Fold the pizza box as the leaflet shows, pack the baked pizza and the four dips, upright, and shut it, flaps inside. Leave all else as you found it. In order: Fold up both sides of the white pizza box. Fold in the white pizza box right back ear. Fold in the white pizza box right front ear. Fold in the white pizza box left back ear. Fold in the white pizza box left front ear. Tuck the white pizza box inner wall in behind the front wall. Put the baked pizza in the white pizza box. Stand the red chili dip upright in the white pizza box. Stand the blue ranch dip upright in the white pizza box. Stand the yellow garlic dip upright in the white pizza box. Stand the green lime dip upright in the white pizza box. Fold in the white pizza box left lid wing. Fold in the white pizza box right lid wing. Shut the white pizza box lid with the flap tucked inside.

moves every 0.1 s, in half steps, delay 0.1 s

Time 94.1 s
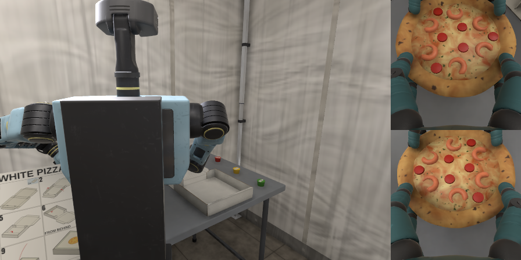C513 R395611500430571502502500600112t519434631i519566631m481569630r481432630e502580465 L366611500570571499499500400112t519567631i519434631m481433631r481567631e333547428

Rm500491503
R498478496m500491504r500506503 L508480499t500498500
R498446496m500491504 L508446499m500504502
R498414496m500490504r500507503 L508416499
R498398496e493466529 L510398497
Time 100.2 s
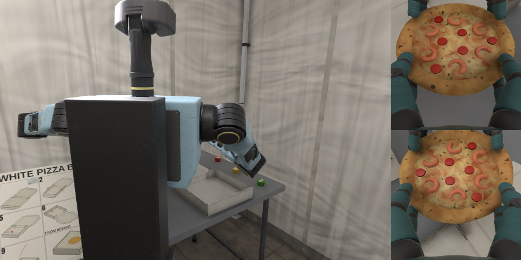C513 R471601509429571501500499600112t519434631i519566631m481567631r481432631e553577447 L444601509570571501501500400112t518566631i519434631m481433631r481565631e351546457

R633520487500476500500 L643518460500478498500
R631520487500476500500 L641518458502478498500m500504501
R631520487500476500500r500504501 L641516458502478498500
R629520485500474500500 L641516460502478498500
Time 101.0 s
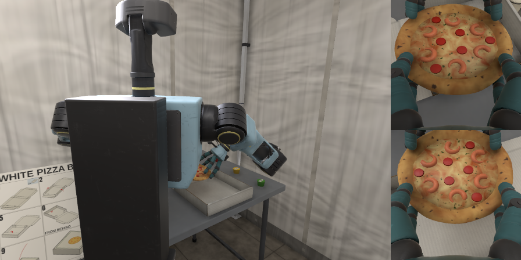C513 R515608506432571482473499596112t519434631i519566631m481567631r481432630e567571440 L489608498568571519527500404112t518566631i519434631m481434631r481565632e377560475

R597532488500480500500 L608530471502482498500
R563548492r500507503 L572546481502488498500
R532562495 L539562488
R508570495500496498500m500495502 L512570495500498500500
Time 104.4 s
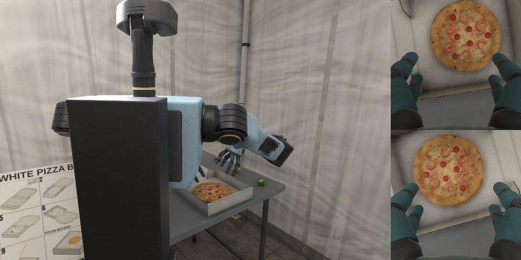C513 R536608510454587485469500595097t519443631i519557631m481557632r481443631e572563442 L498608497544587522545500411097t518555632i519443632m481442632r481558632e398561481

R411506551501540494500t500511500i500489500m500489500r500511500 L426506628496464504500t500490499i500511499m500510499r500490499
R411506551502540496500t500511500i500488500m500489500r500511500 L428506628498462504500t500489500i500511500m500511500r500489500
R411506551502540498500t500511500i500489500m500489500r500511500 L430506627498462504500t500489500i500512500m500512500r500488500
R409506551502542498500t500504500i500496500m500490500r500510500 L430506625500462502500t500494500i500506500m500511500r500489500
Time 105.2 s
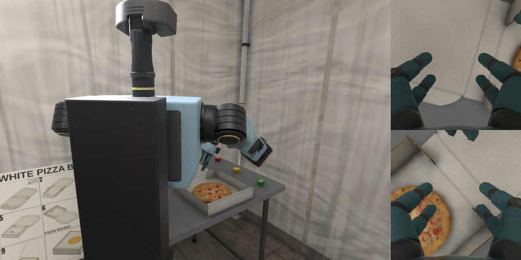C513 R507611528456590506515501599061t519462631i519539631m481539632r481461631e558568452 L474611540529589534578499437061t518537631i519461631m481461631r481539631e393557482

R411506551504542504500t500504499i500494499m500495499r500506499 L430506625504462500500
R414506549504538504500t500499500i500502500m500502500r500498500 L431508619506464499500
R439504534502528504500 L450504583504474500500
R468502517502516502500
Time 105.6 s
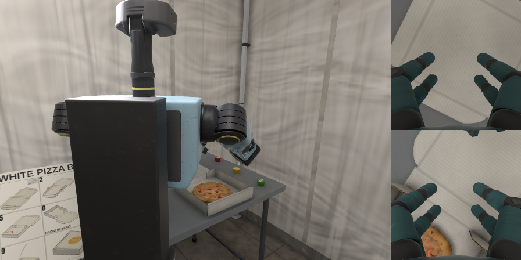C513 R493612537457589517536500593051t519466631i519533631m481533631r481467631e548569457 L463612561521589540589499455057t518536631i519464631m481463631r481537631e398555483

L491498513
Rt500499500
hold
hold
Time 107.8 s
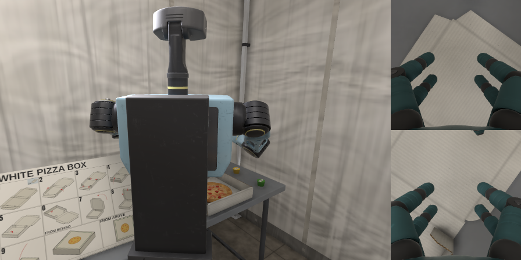C513 R506612558456588516534499594058t519463631i519537631m481537631r481463631e565569479 L475612582516588544594500465057t518537631i519463631m481463631r481537631e419555496

B545448522
B545447522
R500500498 B545447522
B543449522
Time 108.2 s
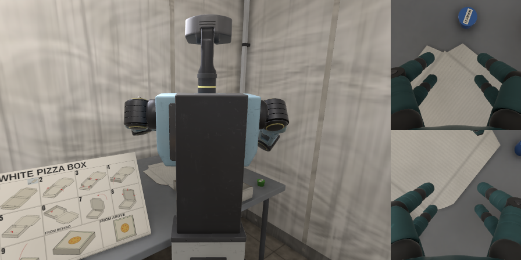C513 R520613577455588513528500596058t519463631i519537631m481537631r481463631e583569502 L488613600513589544596500472057t518537631i519463631m481463631r481537631e437555509

L500498496 B541452521
B538455519
B535459517
B530464515
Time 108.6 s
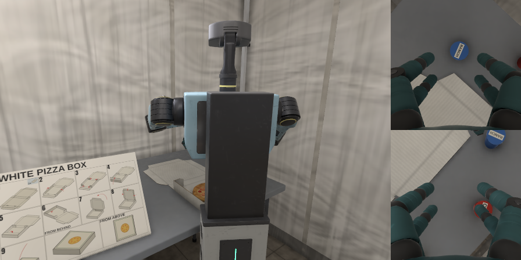C513 R532613595454588510522500598058t519463631i519537631m481537631r481463631e599569525 L498612616511589545597500478057t518537631i519463631m481463631r481537631e452555522

B525470512
B519477510
B513484507
B507492503
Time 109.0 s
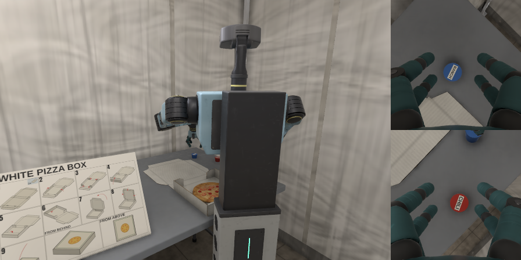C513 R538613606454588509518500598058t519463631i519537631m481537631r481463631e609569539 L503613625509589545598500481057t518537631i519463631m481463631r481537631e462555531

hold
hold
hold
hold
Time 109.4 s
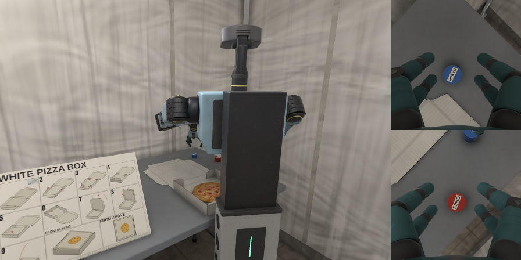C513 R538612607454588509518499598058t519463631i519537631m481537631r481463631e610569542 L503612626509589546598500481057t518537631i519463631m481463631r481537631e463555533

hold
R498526502 L496526500
R494550503 L490552501
R492568503 L488570501502498500500
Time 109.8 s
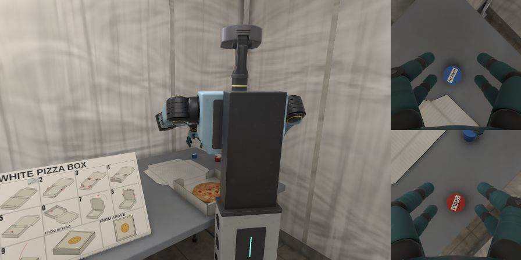C513 R538615607454588509518500598058t519463631i519537631m481537631r481463631e610569542 L503614626509589545598500481057t518537631i519463631m481463631r481537631e464555533

R494570503 L488572501
R498564500 L492566499
R500554498 L496554496
R500534496 L500534496
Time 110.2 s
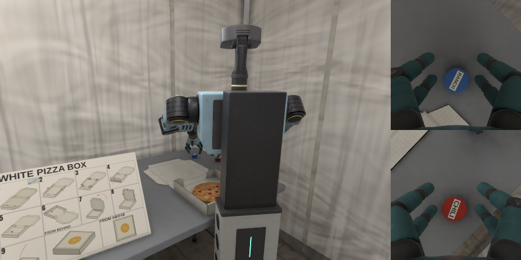C513 R537626608454588508518500598058t519463631i519537631m481537631r481463631e606572540 L501626627509588546598500482057t518537631i519463631m481463631r481537631e468560532

R500516498
R500504498
L500500496
hold
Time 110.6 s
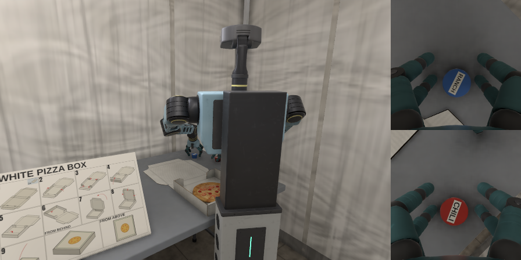C513 R537629608454588509518500598058t519463631i519537631m481537631r481463631e605573540 L501630627509588546598500482057t518537631i519463631m481463631r481537631e470561532

hold
hold
hold
R500496496 L500496496
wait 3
Rt500506500i500494500m500494500r500506500 Lt500494500i500506500m500506500r500494500
Rt500512500i500488500m500488500r500512500 Lt500488500i500512500m500512500r500488500
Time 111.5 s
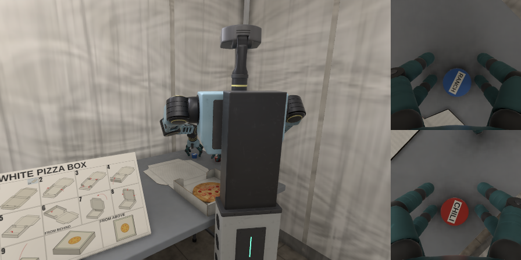C513 R537629608454588509518500598058t519463631i519537631m481537631r481463631e605573540 L501629627509588546598500482057t518537631i519463631m481463631r481537631e469561532

Rt500512500i500488500 Lt500488500i500512500m500512500r500488500
Rt500503499i500496499m500496499r500504499 Lt500498499i500504499m500504499r500496499
Rt500507498i500489497m500488497r500512497 Lt500493499i500511498m500511498r500489498
Rt500511497i500483495m500482495r500518495 Lt500497499i500504499m500504499r500496499
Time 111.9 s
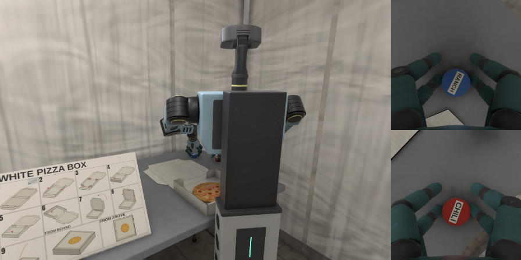C513 R537629608454588509518500598037t519474631i519527631m481527632r481473631e605573540 L501629627509588546598500482036t518526631i519473631m481473631r481527631e469561532

Rt500514497i500480494m500479494r500521494 Lt500492499i500511498m500512498r500488498
Rm500480494 Lt500490498i500514496m500518495r500482495
R502492498t500493502i500510503m500498500r500501500 L500492496t500491498i500514496r500481495
R502466498t500490503r500501501 L500464496t500505501i500493502m500501500r500498500
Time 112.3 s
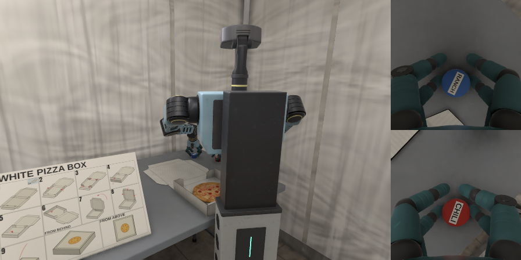C513 R537629608454588509518500598008t519486628i519510626m481525631r481475631e605573540 L501629627509588546598500482021t518519630i519483629m481475631r481525631e469561532

R502434498r500502501 L500432496
R502410498i500507502m500497500 L502408496e469464507
R502404496r500505499 L500404496t500503501m500503500
R500428496m500496500r500505499 L500428496m500504500r500497500
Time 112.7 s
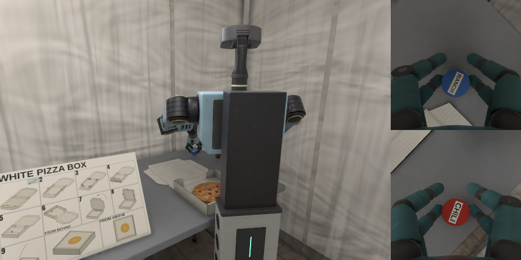C513 R537621608454588509518499598030t519476631i519523630m481526631r481473632e607571541 L501621627509588547598500482029t518523630i519478631m481474631r481526631e465559532

Rm500495500r500505499 Lr500496500
Rr500505499 Lm500505499
Rm500494499r500506499 Lm500505499
Lr500495499
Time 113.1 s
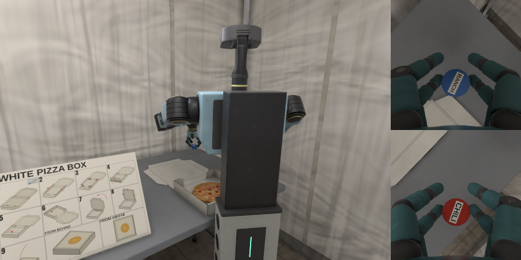C513 R537612608454588509518499598031t519476631i519524631m481526632r481474632e608569542 L501613627509588546598500482032t518524631i519476631m481474632r481526632e462555532

Rm500493498 Lm500505499
R508498475500494500500r500507498 Lm500506499r500494498
R522498438500484500500m500493498
R535498402500476498500m500493498e571524469 Lr500494498
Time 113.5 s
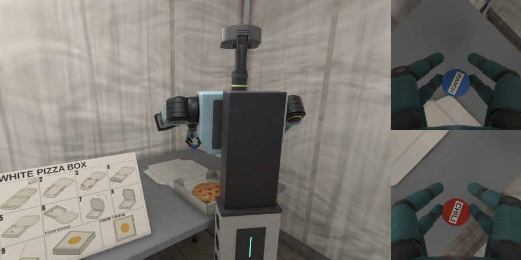C513 R537612606454588508516499599031t519476631i519524631m481526632r481474632e609569542 L501613627509588546598500482032t518524631i519476631m481474632r481526632e462555532

R543498383500470498500m500492498r500508498e583522462 Lm500507498r500493498
R544498375498468498500
R544500373498466498500
R544500373498466498500m500491498r500509498 L500498498m500508498
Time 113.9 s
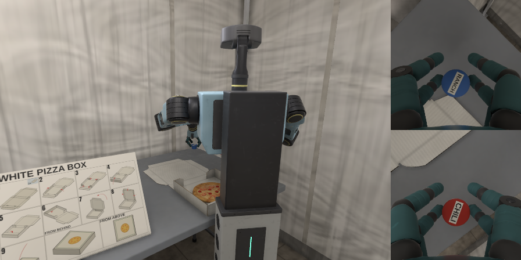C513 R544612588454589502501499600031t519476631i519524631m481526632r481474631e622573535 L501612627509588546598500482032t518524631i519476631m481474631r481526631e462555532

R544500373498466500500 Lr500492498
R544500371496466500500
R544500371496466500500m500490497
R542500371496466500500r500510497 Lm500509498
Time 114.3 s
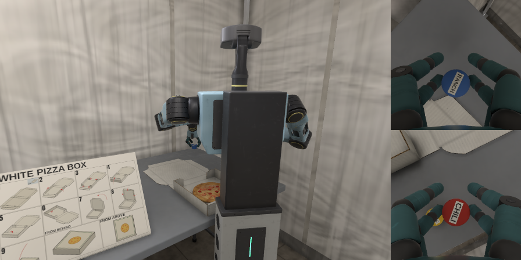C513 R551612567455589493482499598031t519476631i519524631m481526632r481474631e635575527 L501612627509588546598500482032t518524631i519476631m481474631r481525631e463555533

R542498373496466502500 Lr500491498
R534498394496472502500m500490497
R524498433r500511497
R511500467m500489497 Lm500510498
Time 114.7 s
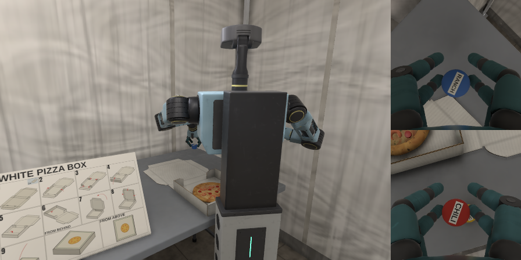C513 R557612548455588485466499594031t519476631i519524631m481525631r481474631e645573518 L501612627509588546598500482032t518524631i519476631m481475631r481525631e463555533

R503500490498496500500 Lr500490498
R500500496
Rr500512497
Rm500488497
